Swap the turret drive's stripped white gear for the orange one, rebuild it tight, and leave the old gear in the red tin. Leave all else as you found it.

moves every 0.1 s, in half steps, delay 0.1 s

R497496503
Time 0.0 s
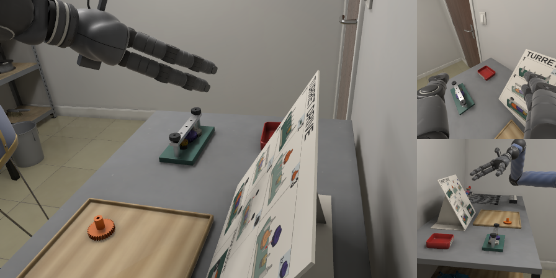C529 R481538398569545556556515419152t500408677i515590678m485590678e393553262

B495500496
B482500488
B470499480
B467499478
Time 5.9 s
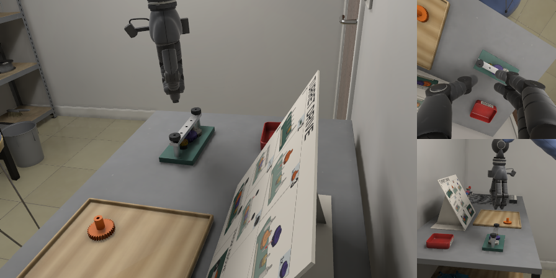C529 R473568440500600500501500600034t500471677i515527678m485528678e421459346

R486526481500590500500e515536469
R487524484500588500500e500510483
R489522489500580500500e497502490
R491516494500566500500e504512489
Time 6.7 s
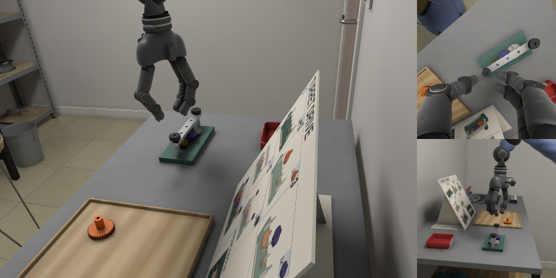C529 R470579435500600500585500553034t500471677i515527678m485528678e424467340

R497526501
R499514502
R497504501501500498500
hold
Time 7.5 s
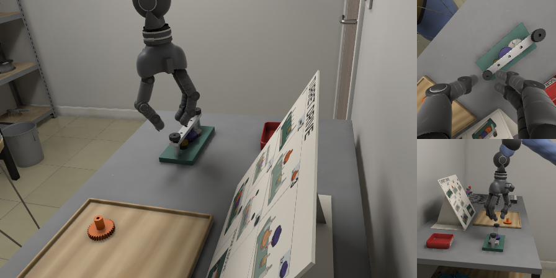C529 R470583435500600500588500547034t500471677i515527678m485528678e425470339

R498516499500520500500
R498518499500520500500
R497516501500518500500
R497516501500516500500e508512501
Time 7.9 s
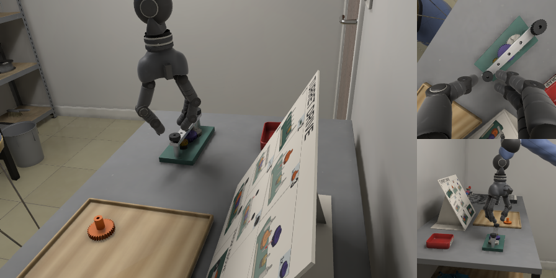C529 R470587434500600500594500535034t500471677i515527678m485528678e427474338

R497518501
R497518501498504499500t500504500i500495500m500496500
R497512501t500505500m500495500
Rt500505500i500495500m500495500
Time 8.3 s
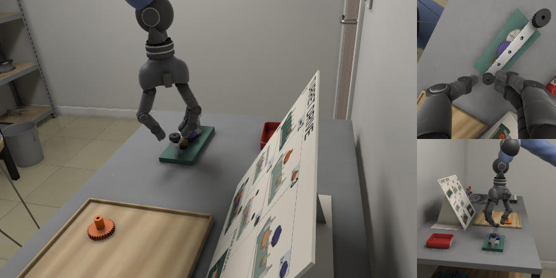C529 R470591434500600500596500529030t500473677i515525678m485526678e428475339

Rt500505500i500495500m500495500
Rt500505500i500495500m500495500
Rt500505500i500495500m500495500
Rt500505500i500499500m500500499
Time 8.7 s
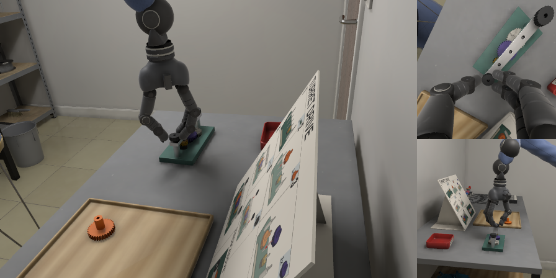C529 R470592434500600500596500529019t500479677i515520679m485521678e428475339

Rt500502499i500497499m500497499
Rt500507497i500493498m500493498
R499498502500492500500t500512495i500489496m500488497
R499498502500458500500t500509496i500491497m500491497
R497498501500422500500t500510496i500491497e492486503
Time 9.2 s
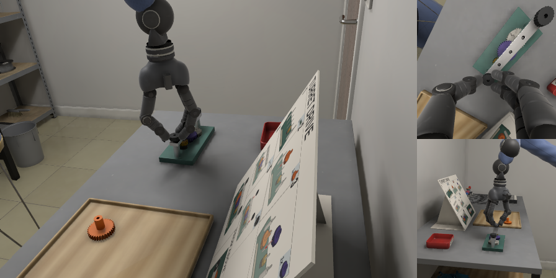C529 R470592434500600500594500534015t500481676i515519678m485519678e428475339

R497498501500402500500t500511496m500492497
R497498501499396502500t500512495i500490496m500490497e491478511
R499498502499396502500t500513495i500489496m500489496
R499498504500396500500t500514495e490476513
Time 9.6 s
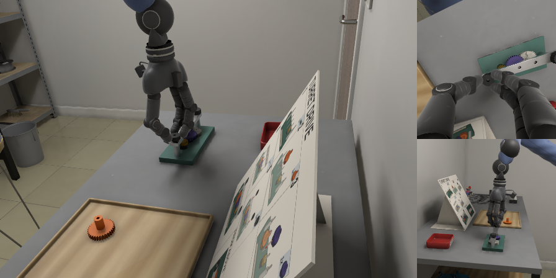C529 R471592434500600500550500587015t500481676i515518678m485519678e426470341

R499498504500398500500i500489496
R497498503500398500500e490476515
R497498503499396502500
R497498503500396500500e490478515
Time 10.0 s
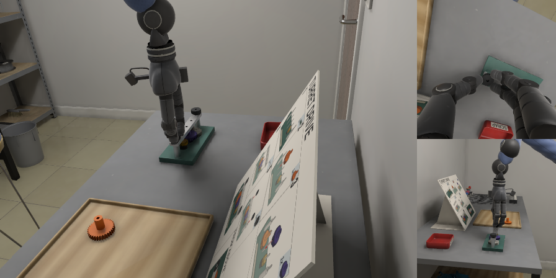C529 R471592434500600500479500598015t500481676i515517678m485519678e423464344

R496498505500396500500
R496498505500396500500e490478520
R496500505499398502500
R496498505499398502500e489476522
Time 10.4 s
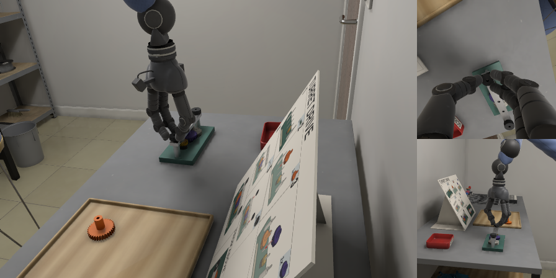C529 R471592434500600500418500557015t500480677i515517678m485518677e420458348

R496498505499396502500
R494500504500396500500e488476523
R494500504500398500500
R494498504499398502500e488476525
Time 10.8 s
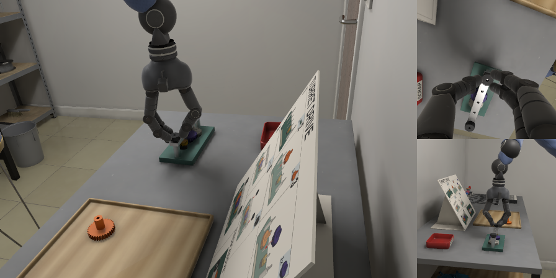C529 R472591435500600500401500487014t500480677i515517678m485518677e417452353

R494500504499396502500
R494500504499396502500t500516494i500491497m500492498e487476527
R492500503499398502500
R493500501499398502500e485476531
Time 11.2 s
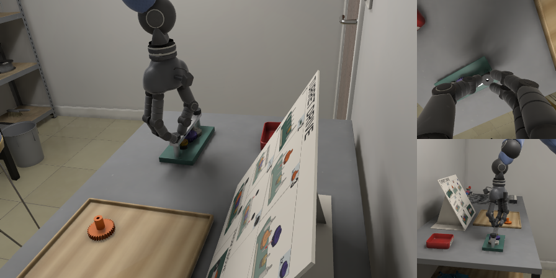C529 R472591435500600500436500423014t500480677i515517678m485517678e413447358

R493500501499396502500
R493500501500396500500
R493500501500398500500e485478533
R492500499499398502500
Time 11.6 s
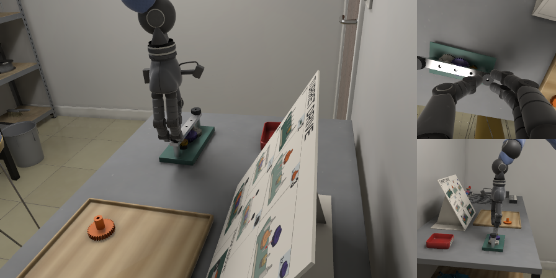C529 R471591435500600500505500400014t500481677i515517678m485518678e409441365

R492500499497398501500
R494500500499400502500e486482535
R494500498500400500500e491488527
R494500498500402500500e498496510
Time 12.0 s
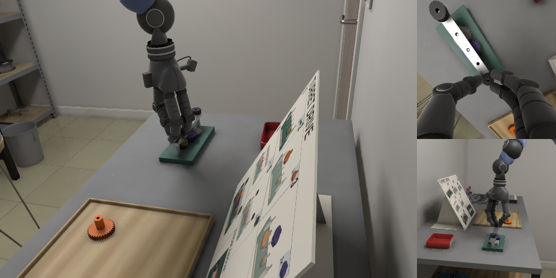C529 R471591435500600500571500429014t500481676i515518678m485518678e405436371

R494500498500408500500t500511495i500492497m500493497e506504500
R496500499499442502500t500504499i500497499m500497499e512512492
Rt500499500i500501500m500501500e515516484
Rt500497500i500501500m500502500
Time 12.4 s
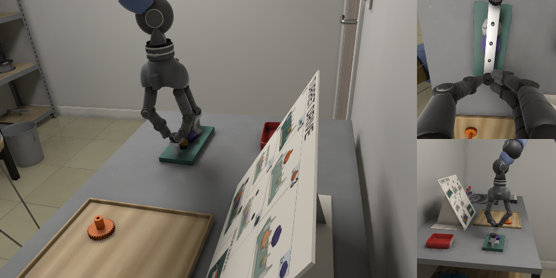C529 R470591435500600500597500474015t500481677i515519678m485519678e406437370

Rt500496500i500503500m500503500
Rt500496500i500503500m500504500
Rt500496500i500504500m500504500
Ri500503499m500502500
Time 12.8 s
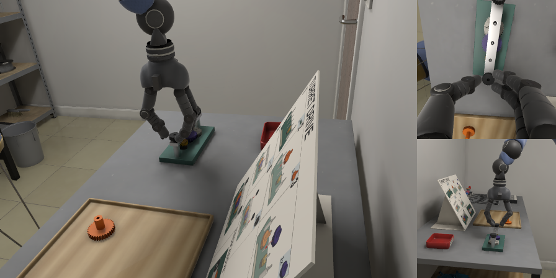C529 R470592435499600500597501474023t500477677i515523679m485523678e406437370

R499498504498512499500e516518481
R499498504499550497500t500499500i500500499e539548440
R499498502501584498500
R500498500500600500500
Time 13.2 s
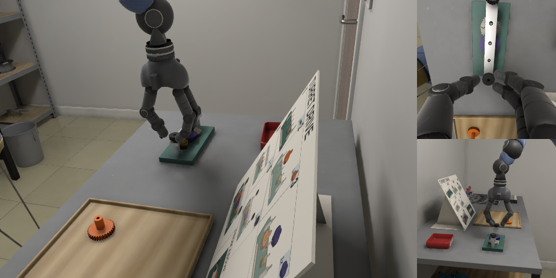C529 R470592435500600500588500452027t500475677i515525678m485524678e411444360

R500496504500604500500i500500501
R497494507500604500500
R499496504500604500500
R500498500500604500500e520532478
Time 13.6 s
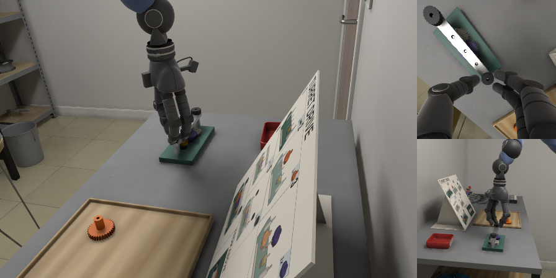C529 R470591435500600500532500405027t500474677i515525678m485524678e416450354

R502498501498604499500
R501496503499604497500
R499498502501604498500e520532478
R498498499500604500500
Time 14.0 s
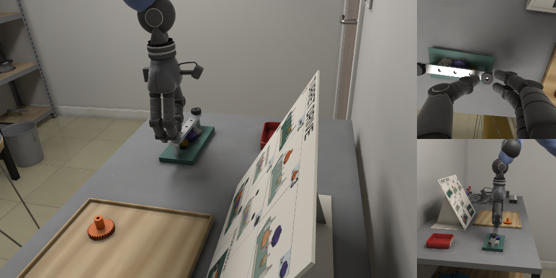C529 R471591435500600500459500409027t500474677i515525678m485524678e419456349

R499498502500604500500
R499498502500604500500e518534481
R499498502501602498500
R497498501501602498500e513528484
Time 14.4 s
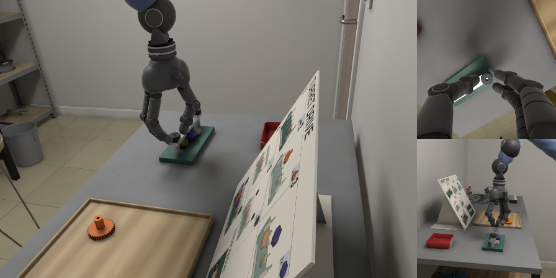C529 R471591435500600500408500462027t500474677i515525678m485524678e422462345

R496498499500604500500
R497498501500604500500
R498498499500602500500e516530487
R498498499500600500500
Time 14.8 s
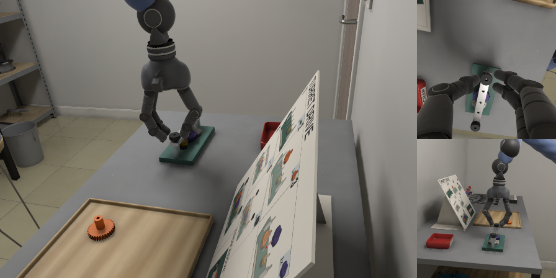C529 R471591434500600500406500535027t500474677i515525678m485524678e425468342

R496496500500600500500
R496498500500600500500e512526492
R497498503500600500500
R497498503500598500500
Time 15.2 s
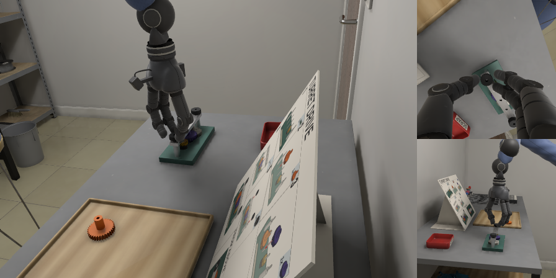C529 R471591434500600500453500588027t500474677i515525678m485524678e427473339

R497498501500598500500e512526492
R497500501500600500500
R497498503499600497500
R495500502500598500500e509526493
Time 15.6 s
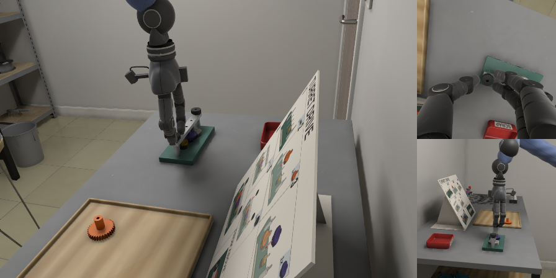C529 R471591434500600500523500597027t500474677i515525678m485524678e429478337

R497500503500598500500
R497500503500590500500t500505500i500494500m500494500e509520495
R499498504501556498500e502504501
R497498503t500505500i500494500m500494500
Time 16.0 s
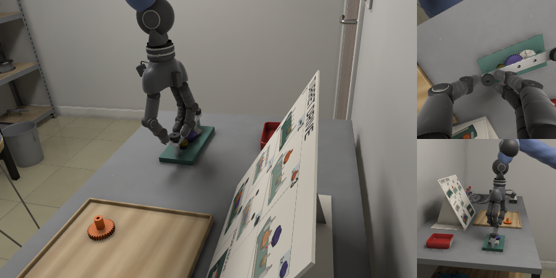C529 R470592434500600500577500563023t500477677i515522679m485522679e430480337

Rt500502500i500494499m500500499e497492503
Rt500499500i500494500
Rt500503499i500497499m500495499
Rt500508497i500495498m500491498
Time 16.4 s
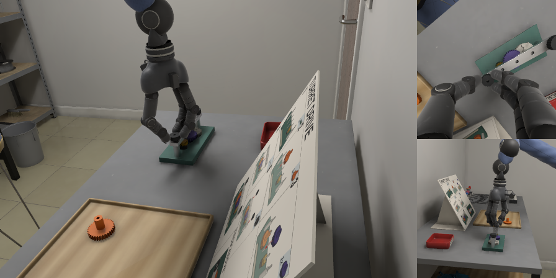C529 R470592434500600500579500561019t500478677i515517679m485521678e430479337

R497498501500490500500t500512496i500493497m500489497
R497498501499456502500t500514495i500491496m500488496
R498496499497420501500t500510496i500493497m500490497e495486507
R500496500498402499500t500510496
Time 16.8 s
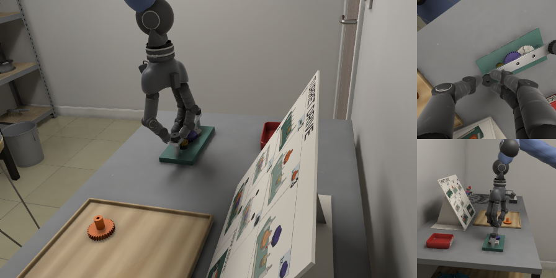C529 R470592434500600500565500576015t500481676i515516678m485520678e429477338

R499496502500400500500t500512496i500492497m500488496e493480508
R499496502499400502500t500514495i500491497m500487496
R499496502499398502500t500514494i500491496e491478511
R499498502500398500500
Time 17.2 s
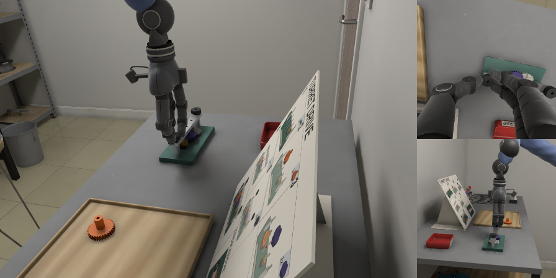C529 R471592434500600500499500600015t500480677i515516678m485519678e427472340

R499498504500400500500i500492497e490480509
R499498504500400500500
R498498506499400502500e491476516
R498496506499398502500
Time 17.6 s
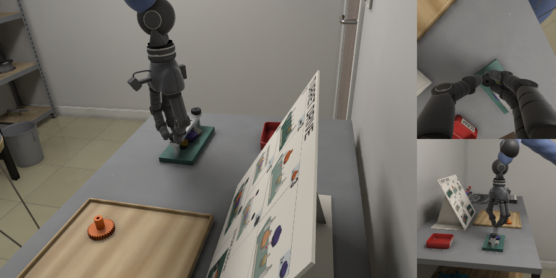C529 R471592434500600500433500574015t500480676i515515677m485518678e425467342

R498498506500398500500
R498498506500400500500e490478513
R498498506500400500500
R495498507500398500500e489474522
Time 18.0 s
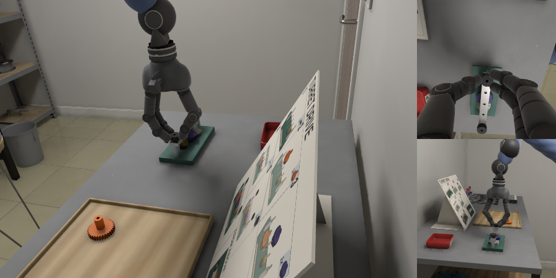C529 R471592434500600500401500510015t500479676i515515677m485518678e422462346

R495498507499398502500
R493498506499398502500
R493498506500396500500e487478521
R493498506500394500500e485474522
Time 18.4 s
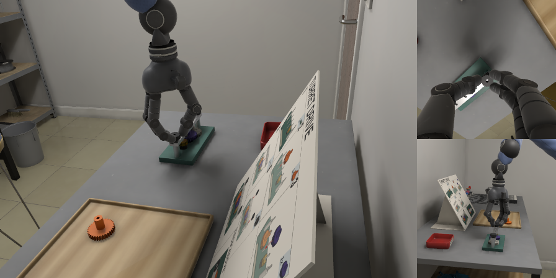C529 R472592435500600500419500441015t500479676i515515678m485518678e419456350

R491498505500394500500e486474524
R492498503499394502500e488476523
R492498503499396502500
R492498503500396500500e488476525
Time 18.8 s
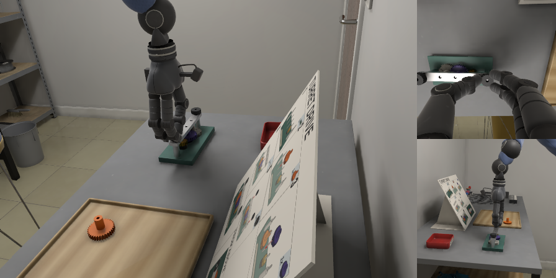C529 R471592435500600500483500401015t500479676i515515678m485518678e416450355

R493498501500394500500
R493498501499406502500t500510496i500495498m500493497
R494498500499446502500t500502499i500499499m500498499
R494498500500496500500t500499500i500501500m500501500e509514489
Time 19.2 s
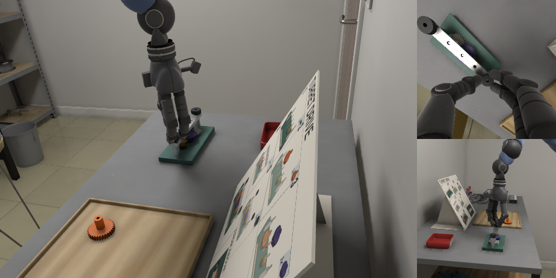C529 R471592435500600500549500413015t500480676i515516678m485519678e413445360

R496498500500550500500t500497500i500502500m500502500
R497498501500588500500t500496500i500503500m500503500
R497496501500604500500t500496500i500503500m500503500
R499496502501606498500t500498500e519532473
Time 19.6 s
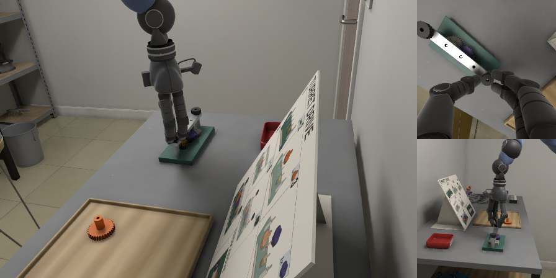C529 R471591435500600500512500401022t500476676i515520678m485522679e416451354

R501496503501606498500t500501500i500502500
R499496502500606500500t500501500i500503500m500502500
R499498502500606500500e518532481
R500498500500606500500t500499500
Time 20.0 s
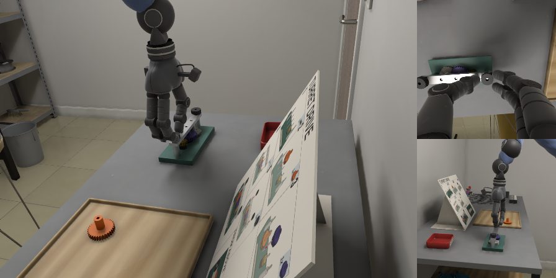C529 R471591435500600500440500420025t500476676i515522678m485524679e419457349

R497498501500604500500i500501500m500500499
R498496499498602499500e518530483
R498498499498600499500
R499498502500600500500e514528486
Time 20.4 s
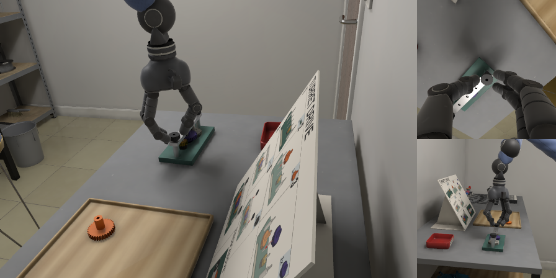C529 R471591435500600500402500482027t500475676i515524678m485524678e423463345

R497498501500600500500
R498498499500600500500
R497498501501600498500e513528484
R497498501501600498500
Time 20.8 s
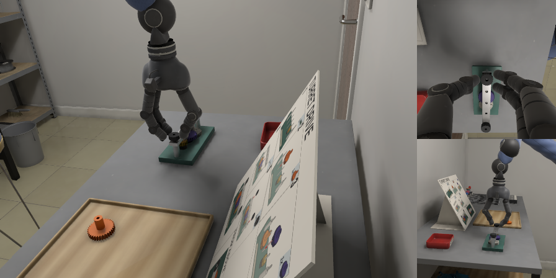C529 R471591434500600500415500552027t500475676i515524678m485524678e425469341

R495496502498600499500
R496498500500600500500e513528490
R497500501500602500500
R497498501500602500500e511526489
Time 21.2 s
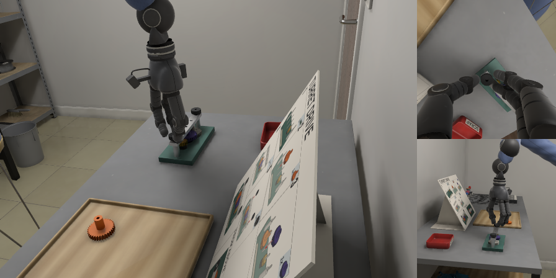C529 R471591434500600500471500596027t500475676i515524678m485524678e427474339

R497500503500600500500
R497500503501600498500e510524491
R497500503501600498500
R495498502500600500500
